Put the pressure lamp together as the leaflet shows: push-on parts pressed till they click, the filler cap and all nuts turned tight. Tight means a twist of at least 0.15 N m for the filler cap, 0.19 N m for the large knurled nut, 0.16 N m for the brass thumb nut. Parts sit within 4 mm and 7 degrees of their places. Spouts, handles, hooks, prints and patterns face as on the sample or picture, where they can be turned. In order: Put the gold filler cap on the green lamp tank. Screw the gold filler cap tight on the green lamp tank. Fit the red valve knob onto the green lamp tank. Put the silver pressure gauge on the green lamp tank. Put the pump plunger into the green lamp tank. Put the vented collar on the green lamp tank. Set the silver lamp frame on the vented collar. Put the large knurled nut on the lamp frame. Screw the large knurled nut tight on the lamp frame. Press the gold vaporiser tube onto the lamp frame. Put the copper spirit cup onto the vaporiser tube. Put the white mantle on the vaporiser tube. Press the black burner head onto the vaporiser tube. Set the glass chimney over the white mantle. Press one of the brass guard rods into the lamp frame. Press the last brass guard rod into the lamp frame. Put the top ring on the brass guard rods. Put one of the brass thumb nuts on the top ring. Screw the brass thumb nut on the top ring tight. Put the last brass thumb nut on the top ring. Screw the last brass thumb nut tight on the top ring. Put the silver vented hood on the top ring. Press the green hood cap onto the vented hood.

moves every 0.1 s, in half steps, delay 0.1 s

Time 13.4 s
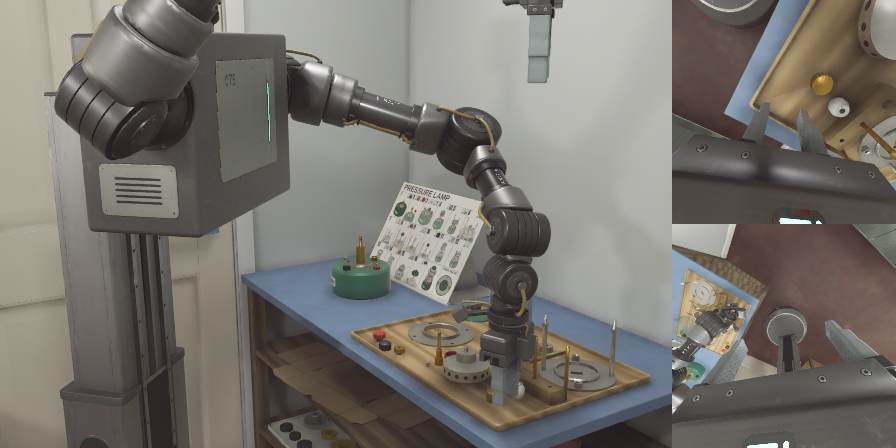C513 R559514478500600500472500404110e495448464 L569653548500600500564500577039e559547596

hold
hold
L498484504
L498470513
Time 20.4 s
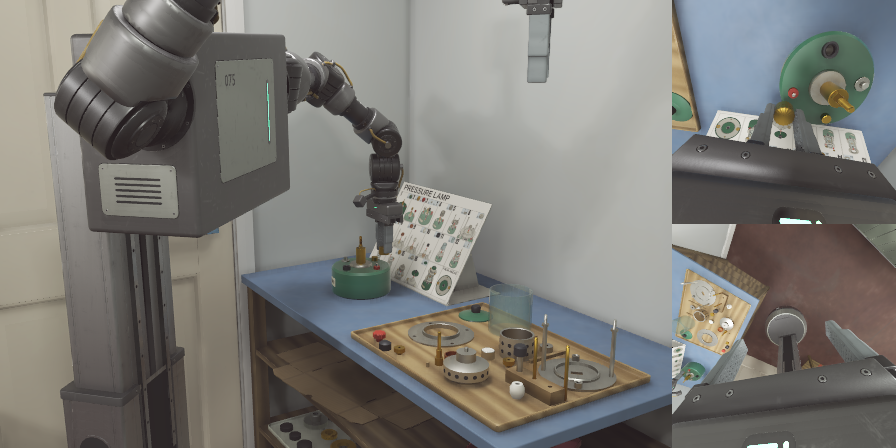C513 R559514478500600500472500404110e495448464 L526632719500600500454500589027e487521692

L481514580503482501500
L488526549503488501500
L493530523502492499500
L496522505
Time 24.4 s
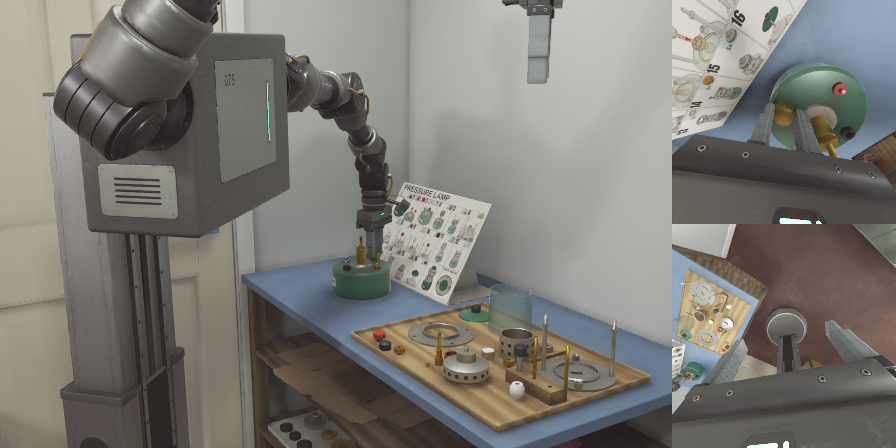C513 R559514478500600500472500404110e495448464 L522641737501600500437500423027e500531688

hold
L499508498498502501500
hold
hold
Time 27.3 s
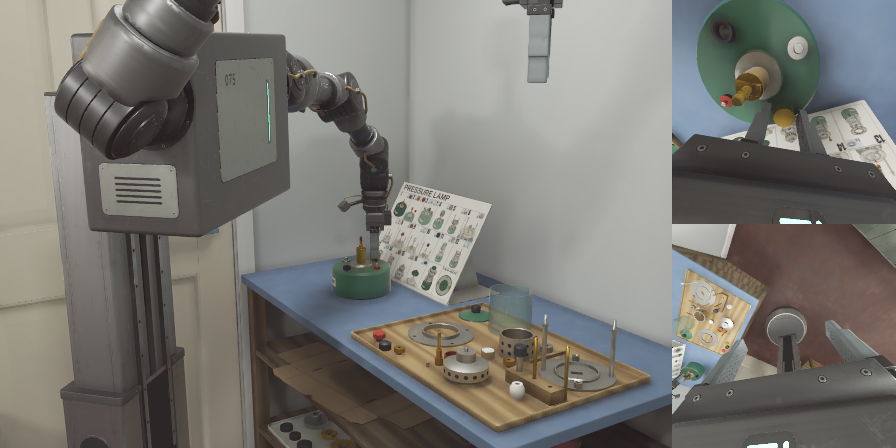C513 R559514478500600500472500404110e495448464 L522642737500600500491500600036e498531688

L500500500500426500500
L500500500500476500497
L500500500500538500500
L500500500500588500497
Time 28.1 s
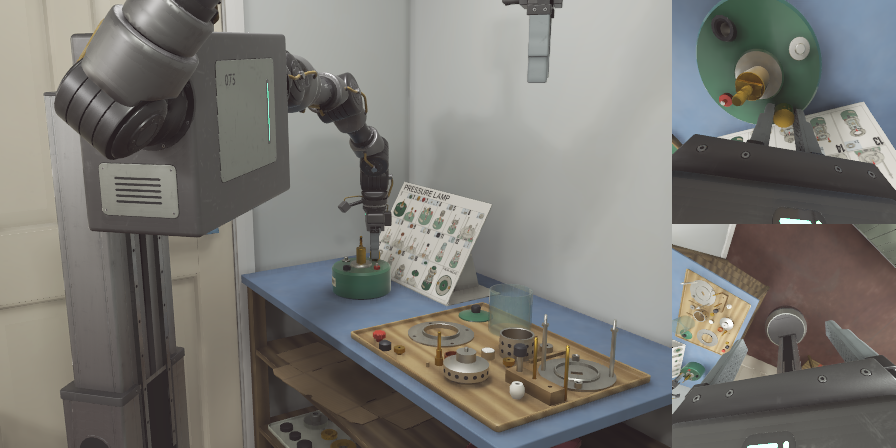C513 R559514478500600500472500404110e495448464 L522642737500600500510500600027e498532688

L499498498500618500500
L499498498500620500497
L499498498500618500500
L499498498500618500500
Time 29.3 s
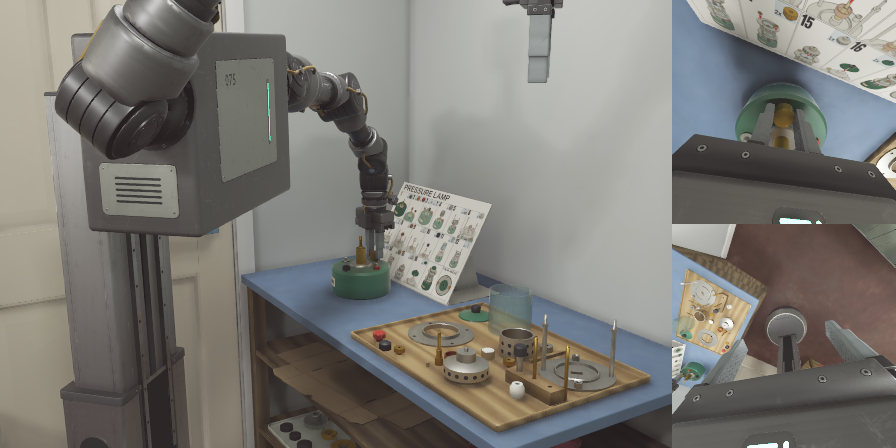C513 R559514478500600500472500404110e495448464 L522642737501600500551500414027e498531688

L497498499500618500500
L498498501500618500500e508496498
L500498500500620500500
L500498500500618500500
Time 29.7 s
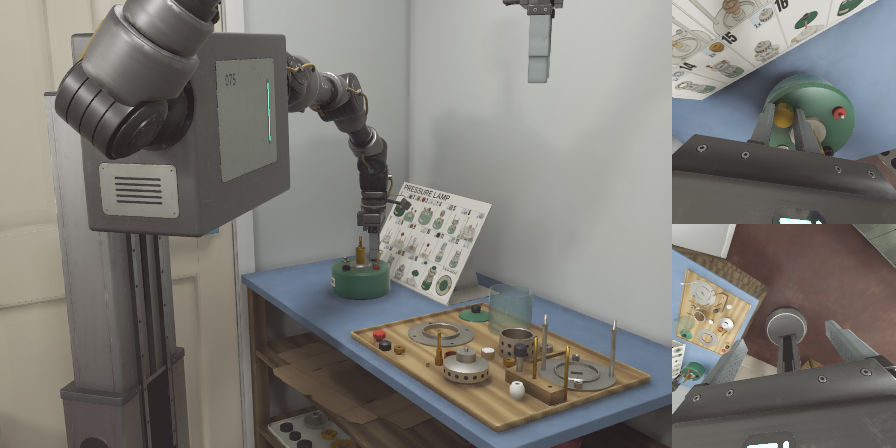C513 R559514478500600500472500404110e495448464 L522642737500600500474500403027e499531688

L500498500500576500500
L500498500500528500500
L500498500
hold
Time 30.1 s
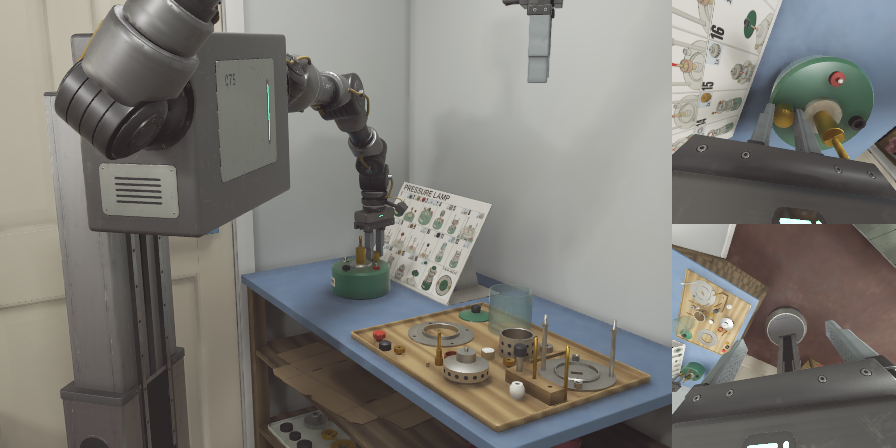C513 R559514478500600500472500404110e495448464 L522642737500600499427500432027e500531688

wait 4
L500496500
hold
hold
hold
L499496498500454500509
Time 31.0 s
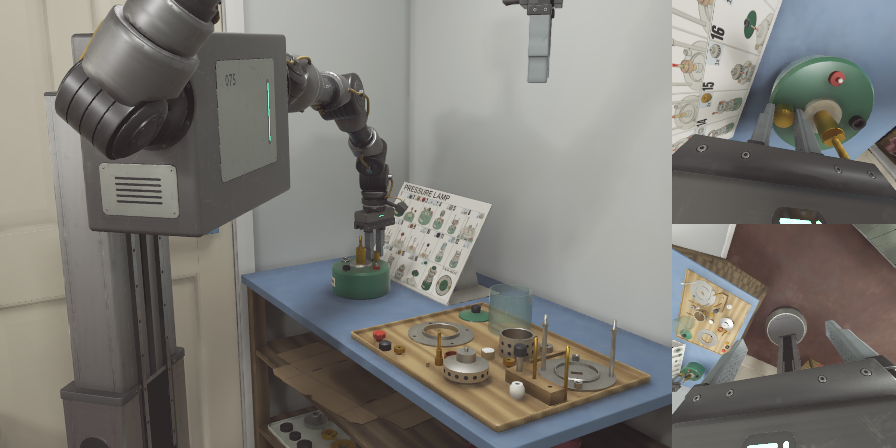C513 R559514478500600500472500404110e495448464 L522642737500600499427500432027e500531688

L499496498500408500500
L499496498500384500500
L499498498500382500500
L499500498500382500500
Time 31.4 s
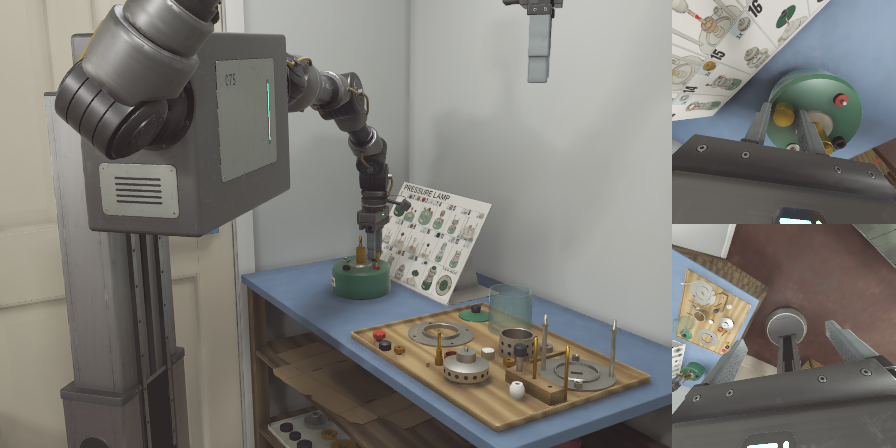C513 R559514478500600500472500404110e495448464 L522642737500600500469500405036e499531688

L500500500500382500500
L500500500500382500500
L500498500500382500500
L500498500500384500500
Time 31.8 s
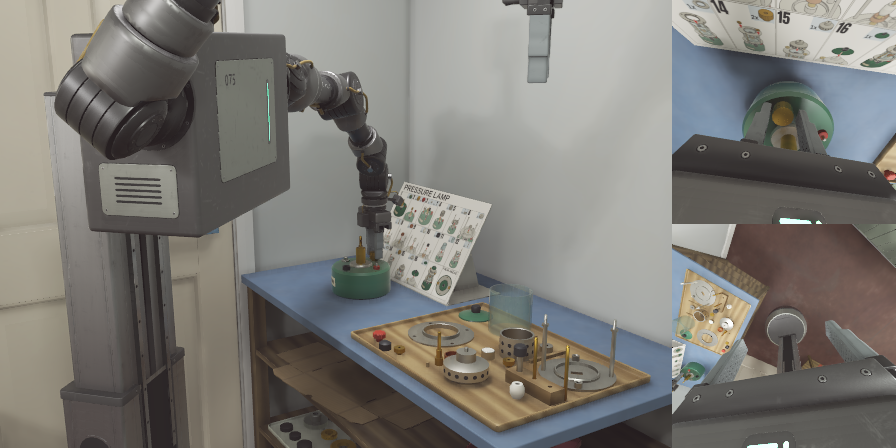C513 R559514478500600500472500404110e495448464 L522642737501600500550499413036e499531688

L498498501501382502500
L498500501501382502500
L499500498500384500500
L499500498500382500500
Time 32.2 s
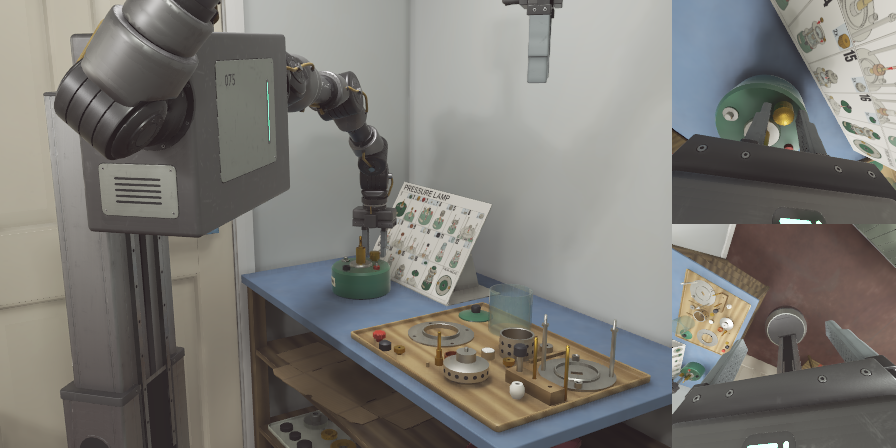C513 R559514478500600500472500404110e495448464 L522641737500600501598500478036e499531688

L500498500500382500500
L500498500500384500500
L499498498500384500500
L499500498500382500500
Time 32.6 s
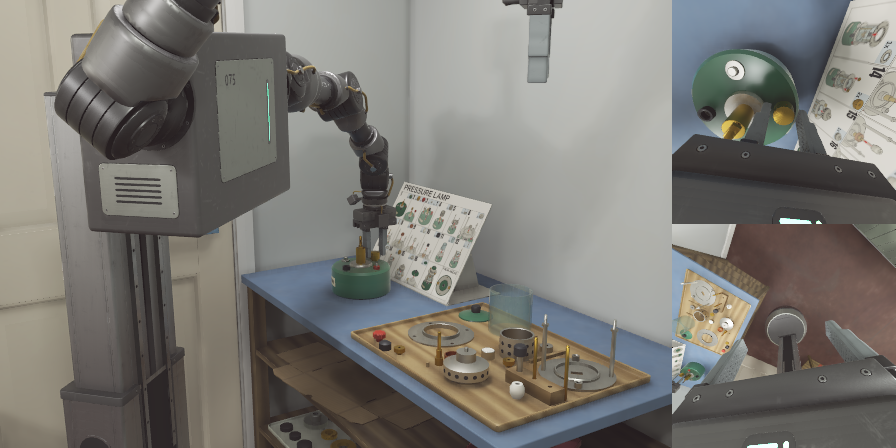C513 R559514478500600500472500404110e495448464 L522641737500600500582500558036e498531688

L500500500500382500500
L500500500500382500500
L500498500500382500500
L499498498500382500500
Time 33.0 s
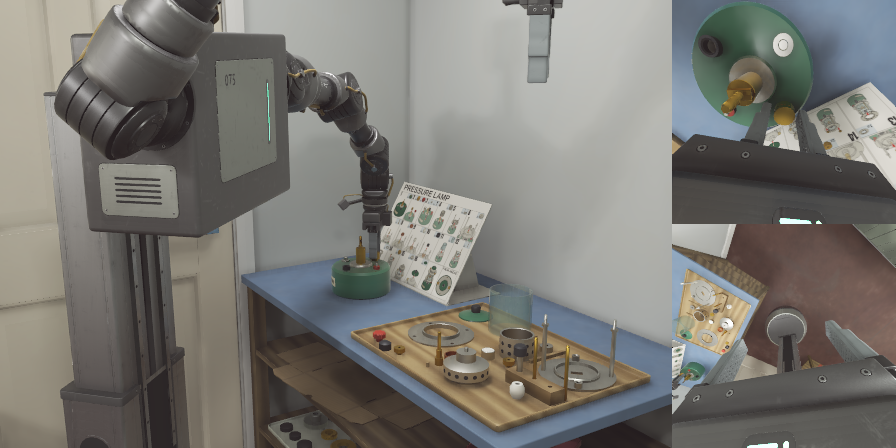C513 R559514478500600500472500404110e495448464 L522641737499600500513500599036e498532688

L499498498500390500497
L500498500500426500500
L500500500500474500500
L502500499500538500497
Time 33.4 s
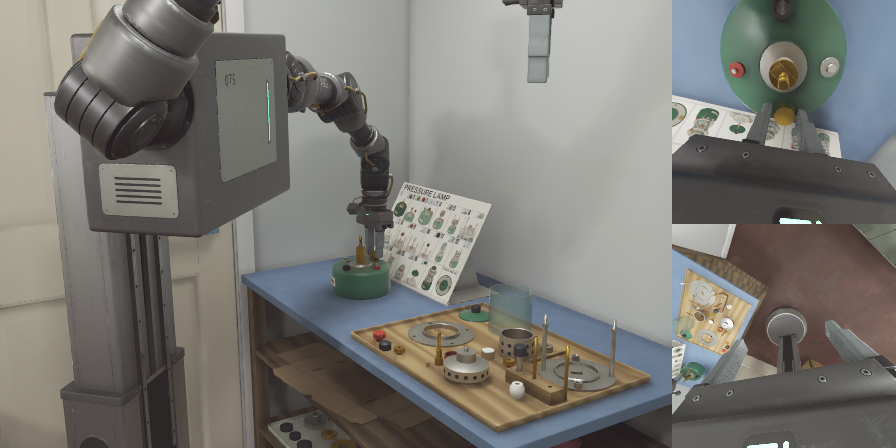C513 R559514478500600500472500404110e495448464 L522641737499600500444500583033e498532688

L502500499500588500500
L500498500500614500497
L499500498500620500500
L499500498500620500497
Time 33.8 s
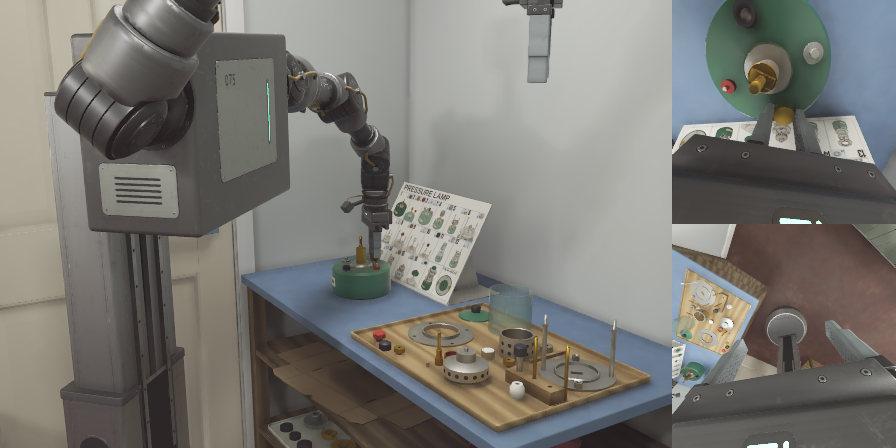C513 R559514478500600500472500404110e495448464 L522641737499600500488500599028e498532688

L499500498500618500500
L499500498500616500497
L499500498500618500500
L499500498500620500500
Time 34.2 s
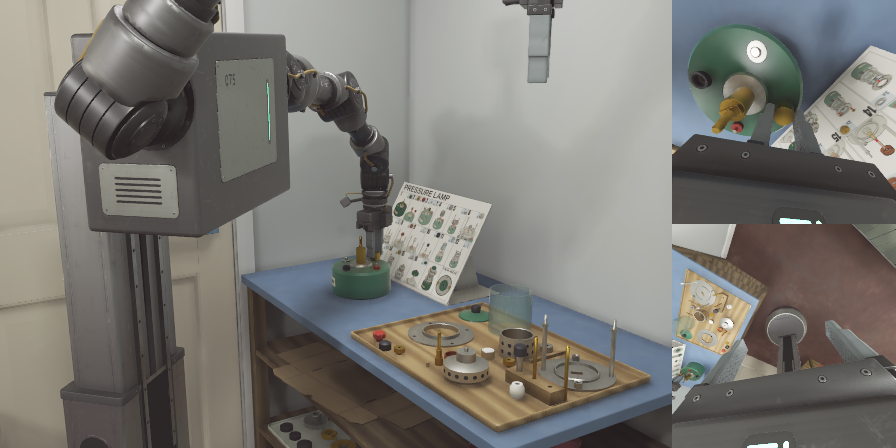C513 R559514478500600500472500404110e495448464 L522641737500600501566500575027e498531689

L500500500498618501497
L500500500498618501500
L500500500500618500500
L500500500500618500500
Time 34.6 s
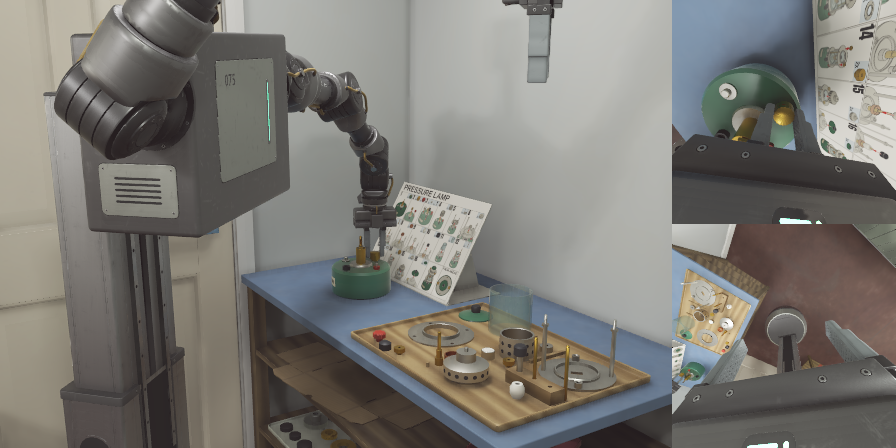C513 R559514478500600500472500404110e495448464 L522641737500600500600500501027e498531688

L500500500500620500500
L500500500500618500500
L500500500500618500500
L500500500500618500500
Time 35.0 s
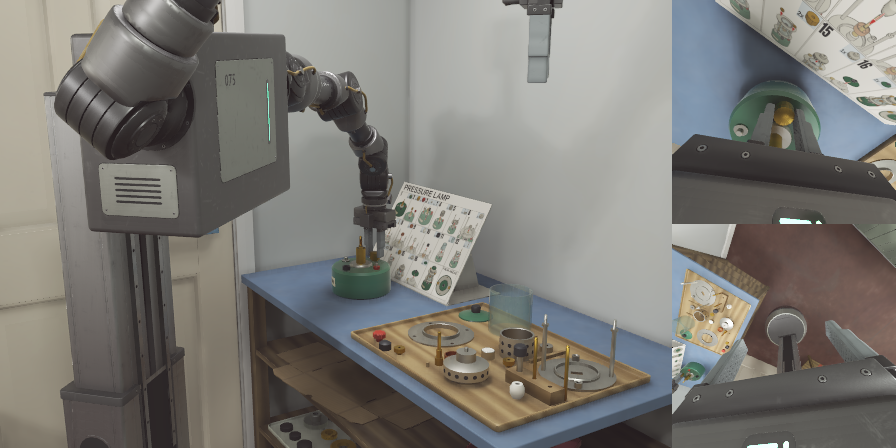C513 R559514478500600500472500404110e495448464 L522641737500600500568500427027e498531688

L500500500500618500500
L500500500500618500500
L500500500500618500500e506496499
L500500500500620500500
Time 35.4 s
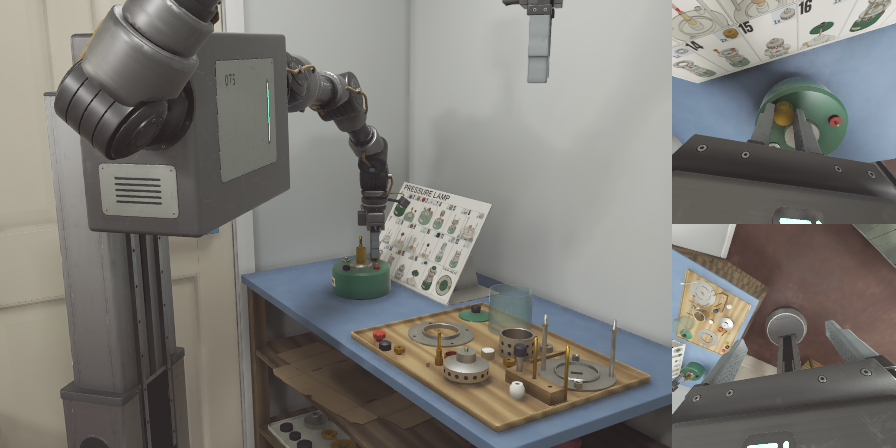C513 R559514478500600500472500404110e495448464 L522641737500600500492500400027e499531688

L500500500500616500500
L499500498500576500500
L499500498500528500500
hold
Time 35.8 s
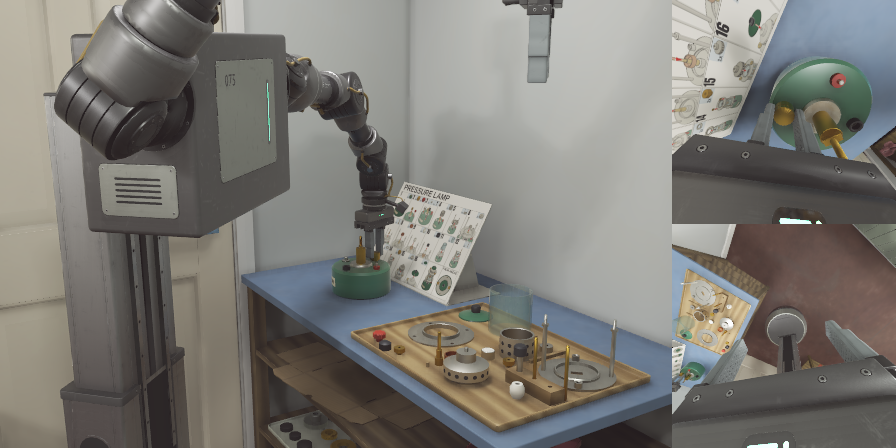C513 R559514478500600500472500404110e495448464 L522641737500600500428500431027e499531688

hold
L499500498500454500509
L499500498500408500500
L500500500500382500500
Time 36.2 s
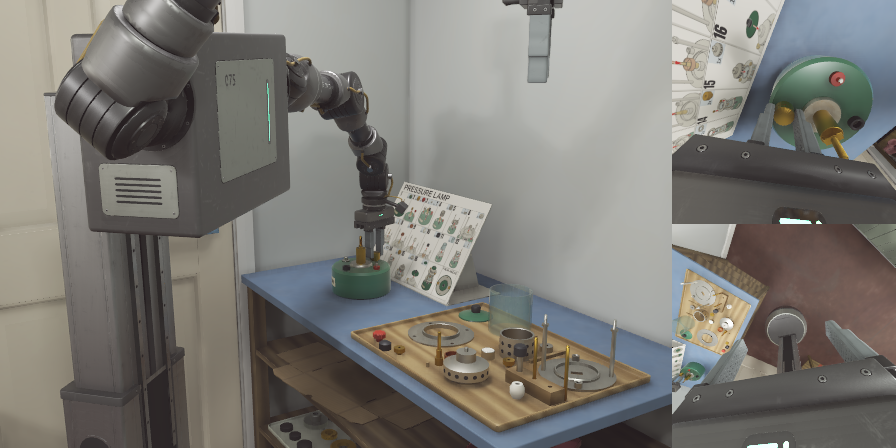C513 R559514478500600500472500404110e495448464 L522641737500600500434500425028e499530688

L501498502500382500500
L500498500500382500500
L499498498500382500500
L500500500500382500500
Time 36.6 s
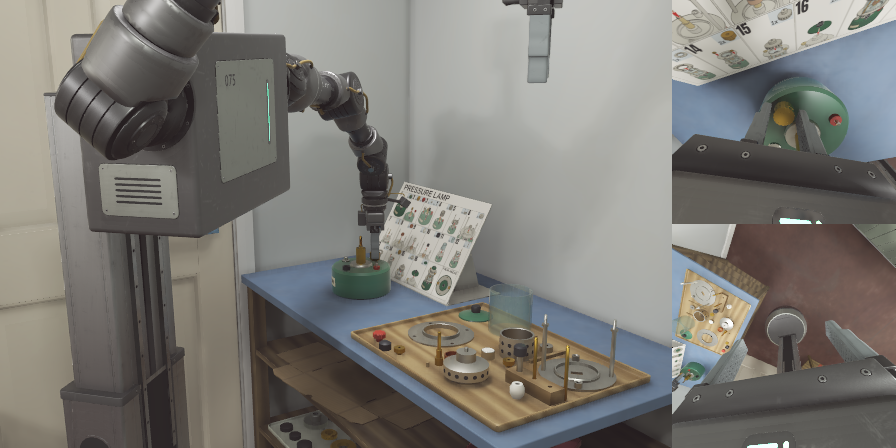C513 R559514478500600500472500404110e495448464 L522641737500600500510500400036e499531688

L500500500500384500500
L500500500500382500500
L500498500500382500500
L500498500500382500500
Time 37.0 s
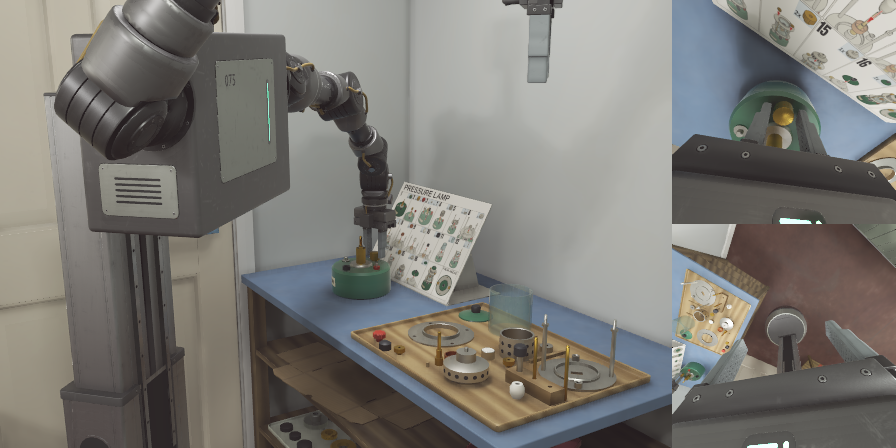C513 R559514478500600500472500404110e495448464 L522642737500600500581500441036e499531688

L499500498500382500500
L499500498500382500500
L500500500500384500500
L500498500500384500500
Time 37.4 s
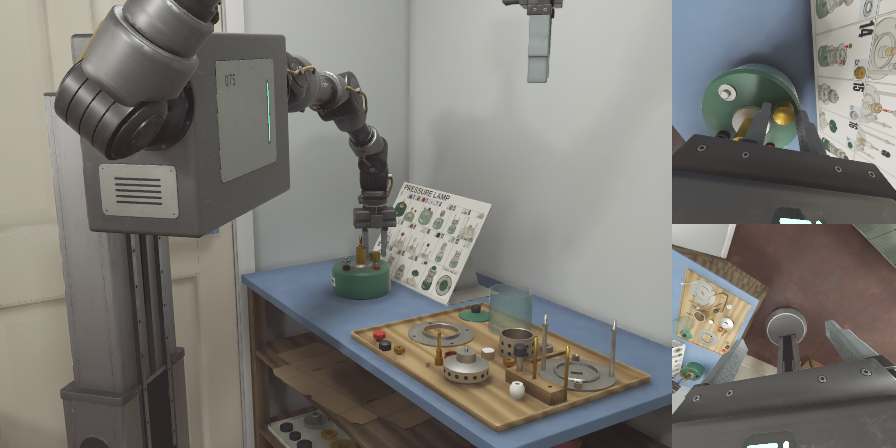C513 R559514478500600500472500404110e495448464 L522642737500600500598500520036e498531688

L499500498500384500500
L499500498500382500500
L500500500500382500500
L498498501500382500500
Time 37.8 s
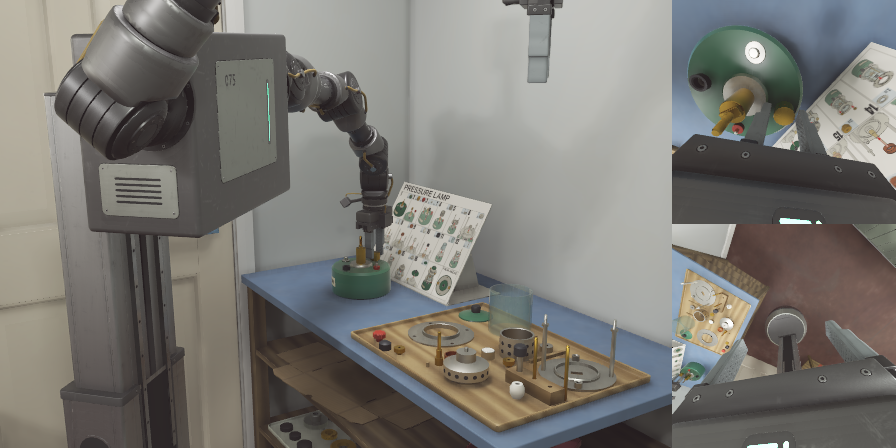C513 R559514478500600500472500404110e495448464 L522642737500600500552500586036e498531689

L497498499500382500500
L499500498500382500500
L502500499500390500497
L500500500500426500500
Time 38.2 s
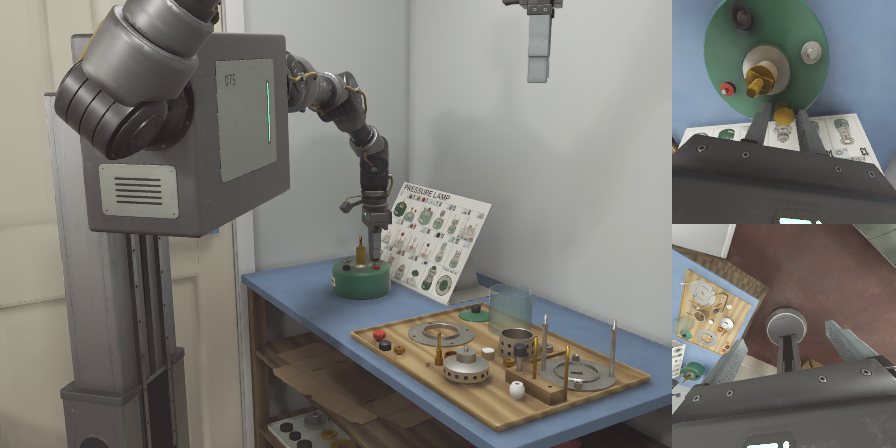C513 R559514478500600500472500404110e495448464 L522641737500600500471500596036e498531689

L500500500500474500497
L500500500500538500500
L500498500500588500497
L500498500500614500500
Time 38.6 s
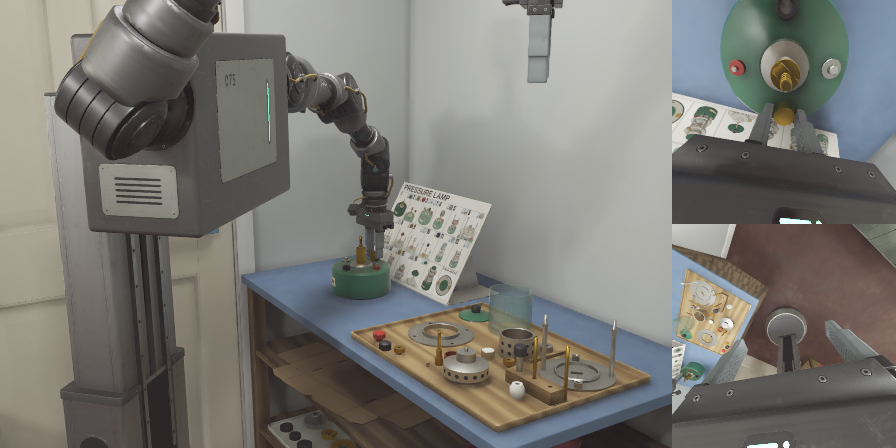C513 R559514478500600500472500404110e495448464 L522642737500600500451499587030e498532688

L500498500500620500497
L500498500500618500500
L500498500500618500497
L500498500500618500500
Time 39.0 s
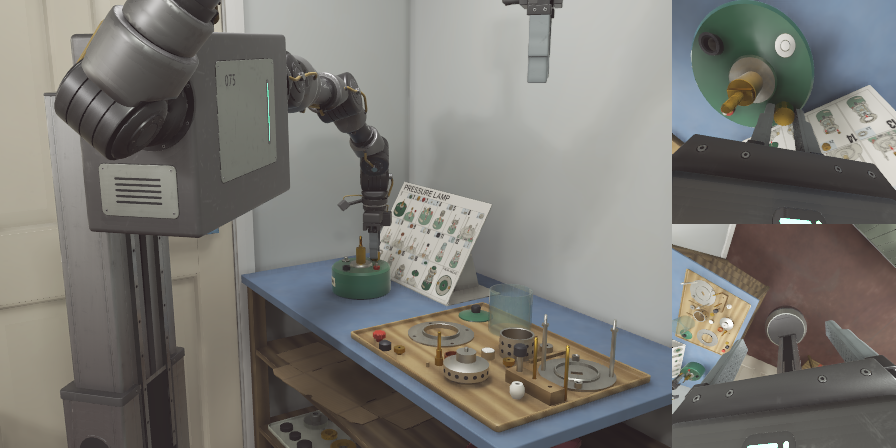C513 R559514478500600500472500404110e495448464 L522642737500600500530500595027e498532689

L499498498500618500497
L499498498500620500500
L499498498500620500500
L499498498500618500500
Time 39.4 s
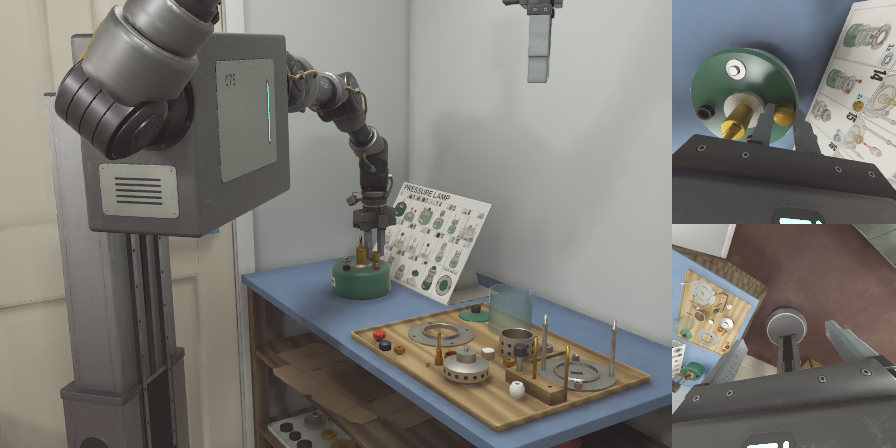C513 R559514478500600500472500404110e495448464 L522642737500600500591499542027e498531689

L499498498500618500500e509494499
L499498498500618500500
L499498498500628500500
L499498498500626500500
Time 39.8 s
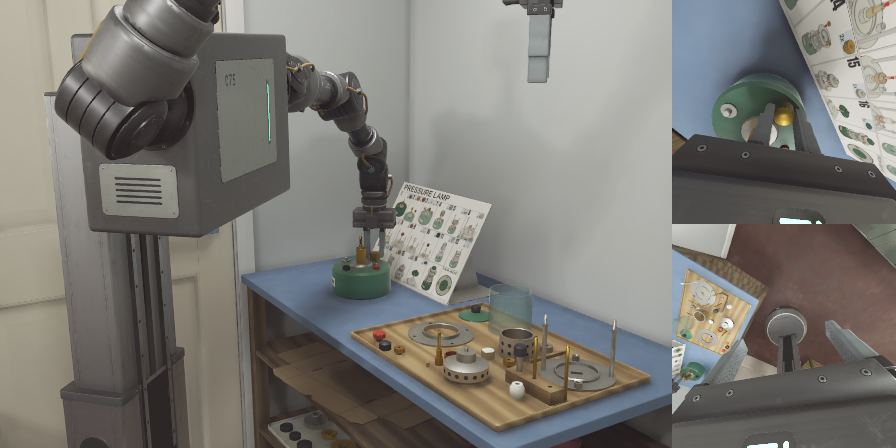C513 R559514478500600500472500404110e495448464 L522642737501600500593499464027e499531688

L498498501500618500500
L498498501500618500500
L498498501500616500500
L499498498500618500500
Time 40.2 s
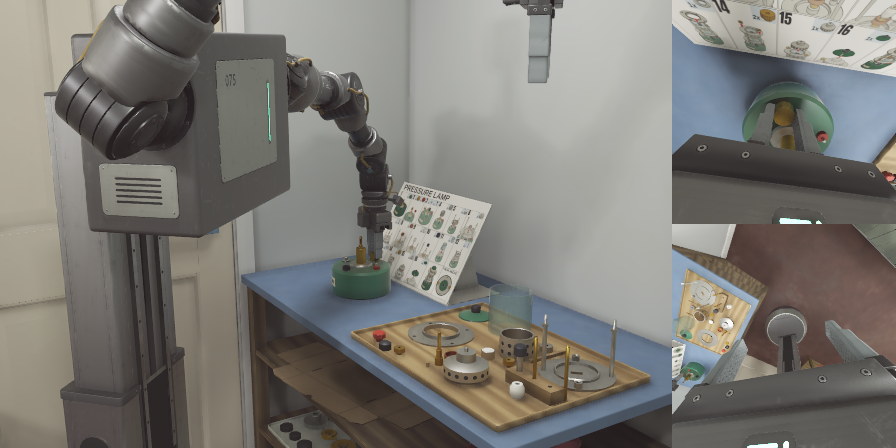C513 R559514478500600500472500404110e495448464 L522642737500600500532499405027e499531688

L499498498500618500500
L499498498500620500500
L499498498500610500500
L499498498500570500500
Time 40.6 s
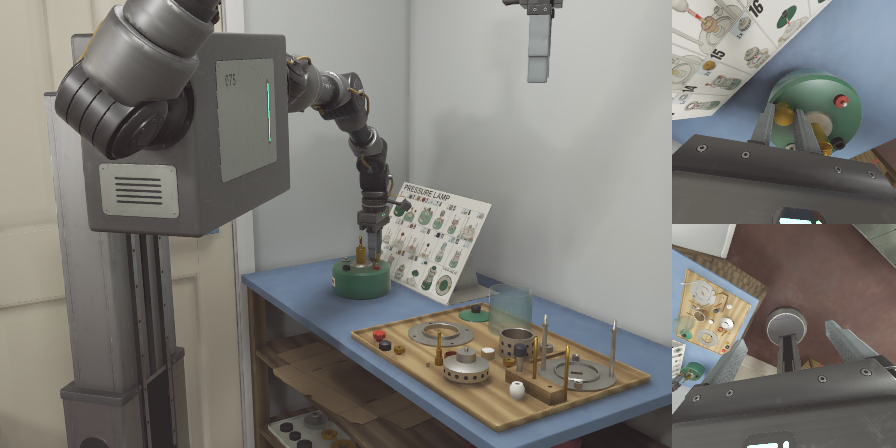C513 R559514478500600500472500404110e495448464 L522642737500600500451500413027e500531688

L499498498500528500500
hold
hold
L499498498500454500509
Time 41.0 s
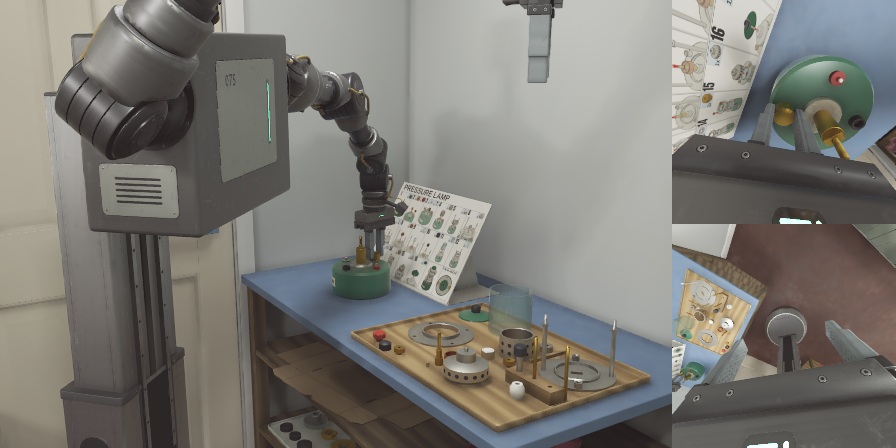C513 R559514478500600500472500404110e495448464 L522642737500600500427500432027e500531688

L499498498500408500500
L500498500500384500500
L500498500500382500500
L500500500500382500500
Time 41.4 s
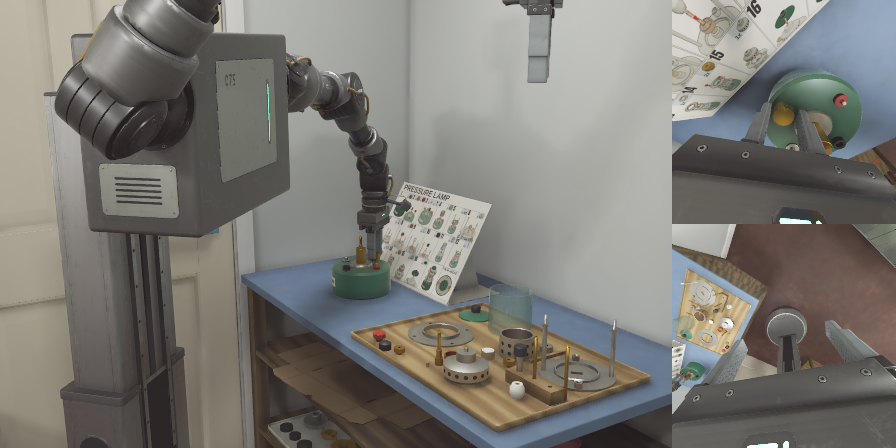C513 R559514478500600500472500404110e495448464 L522642737500600500469500405036e499531688

L500500500500384500500
L500500500500382500500
L500498500500382500500
L499498498500382500500
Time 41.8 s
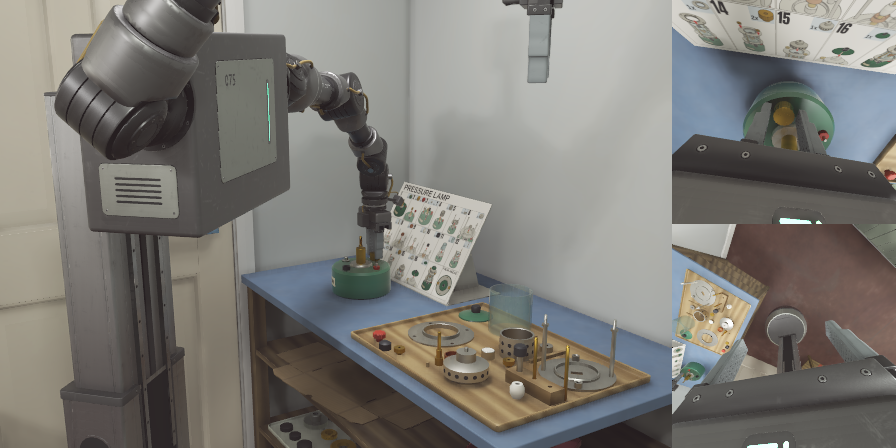C513 R559514478500600500472500404110e495448464 L522642737500600500550499413036e499531688

L499498498501382502500
L500500500501382502500
L500500500500384500500
L500500500500382500500
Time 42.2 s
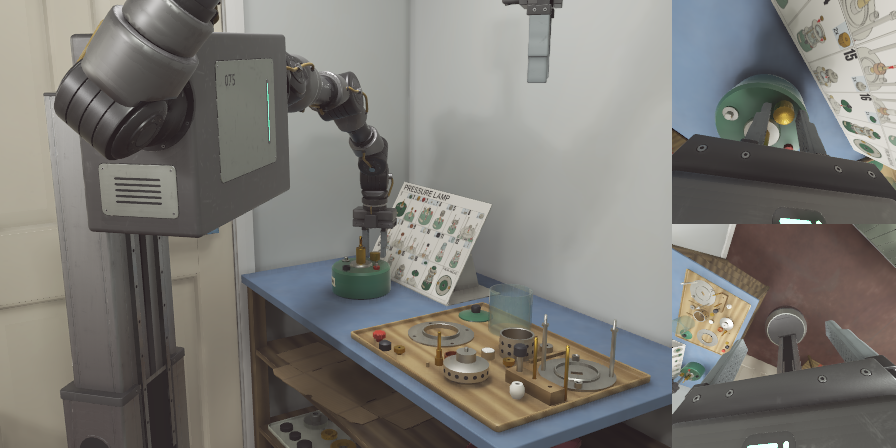C513 R559514478500600500472500404110e495448464 L522642737500600500599500489036e499531688

L500498500500382500500
L500498500500384500500
L497498499500384500500
L499500498500382500500
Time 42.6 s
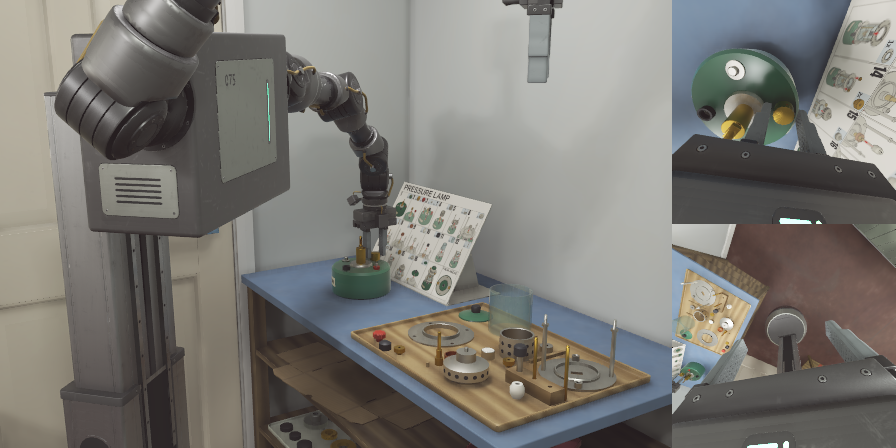C513 R559514478500600500472500404110e495448464 L522641737500600500576500565036e498531688

L500500500500382500500
L500500500500384500500
L500500500500382500500
L499500498500382500500
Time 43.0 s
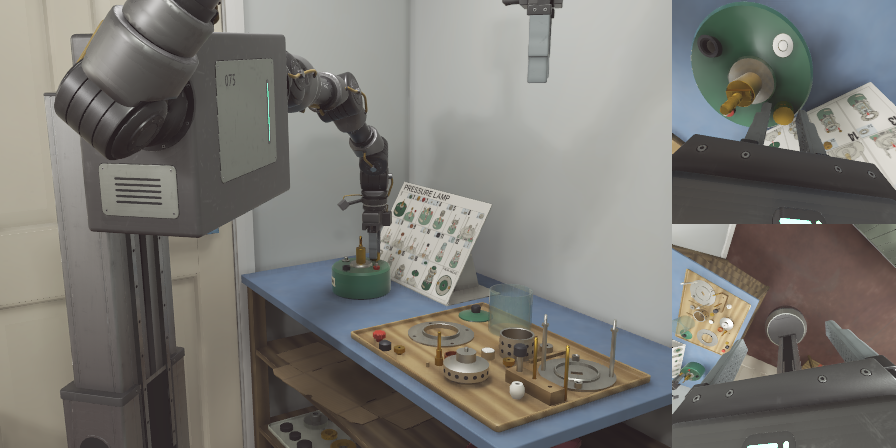C513 R559514478500600500472500404110e495448464 L522642737500600500513500599036e498531688

L499498498500390500497
L500498500500426500500
L500498500500476500500
L500500500500538500497
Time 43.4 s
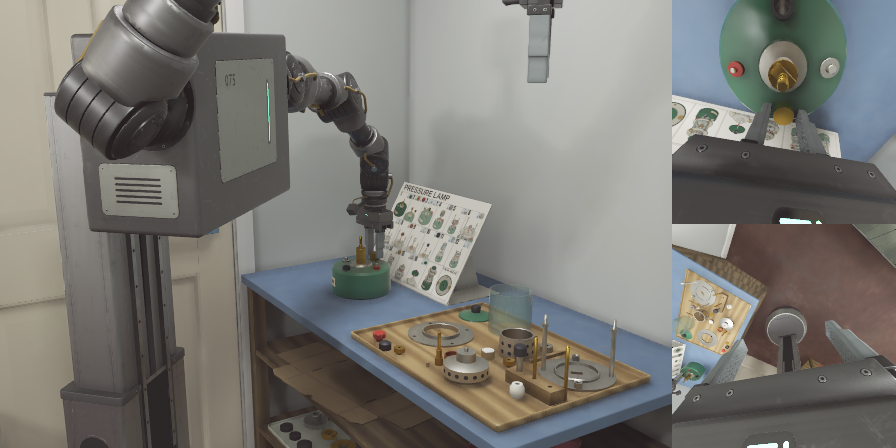C513 R559514478500600500472500404110e495448464 L522641737500600500444500583033e498532689

L500500500500588500500
L500500500500614500497
L499500498500618500500
L499500498500618500497
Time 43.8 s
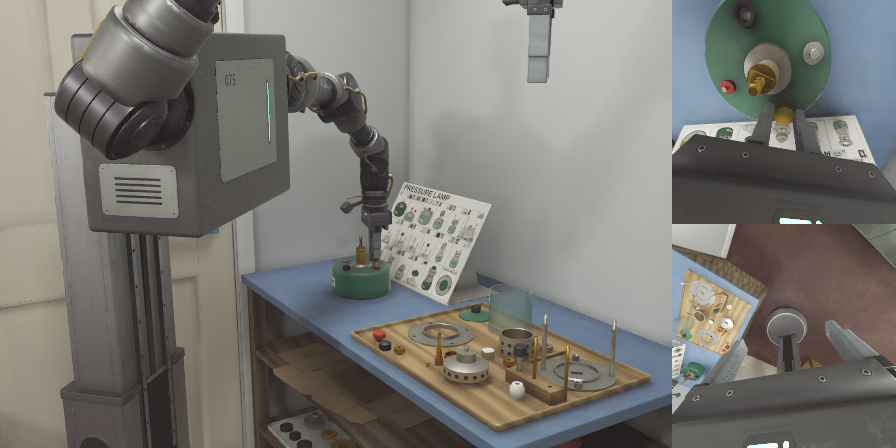C513 R559514478500600500472500404110e495448464 L522642737500600500489500599028e498532688

L499500498500618500500
L499500498500618500497
L499500498500618500500
L499500498500620500500
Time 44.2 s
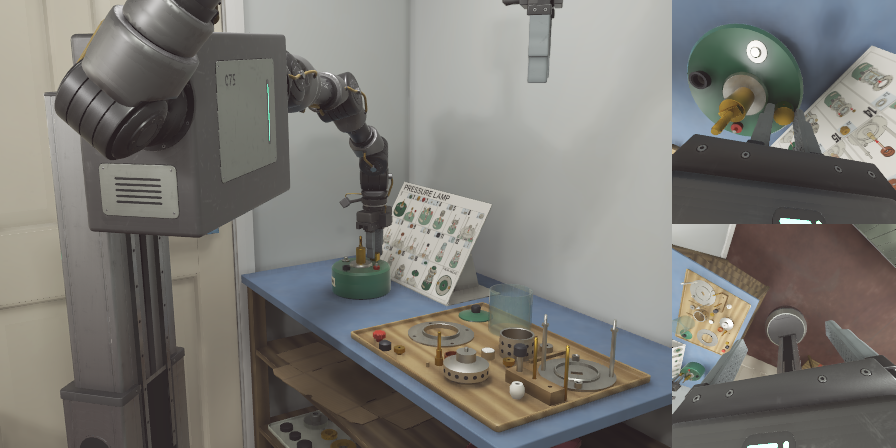C513 R559514478500600500472500404110e495448464 L522642737500600500566500575027e498531688

L499500498500618500500
L499500498500618500500
L499500498500618500500
L499500498500618500500
